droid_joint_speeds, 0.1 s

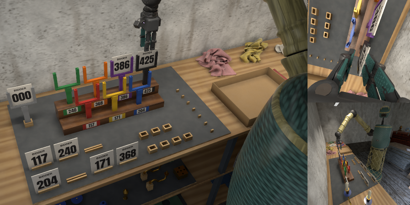R joints 138 25 -2 90 -25 -47 120, 786 -474 351, 1 -1 -100, 85 -53 1, 29. Torso joints 830. Base. Camera 152 632 1121, 35 -67 -66, -85 -52 8

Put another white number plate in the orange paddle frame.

[0.06, -0.24, -0.01, 0.45, 0.08, 0.36, 0.22, 0.74, 0.001, 0.000, 0.000, 0.00]
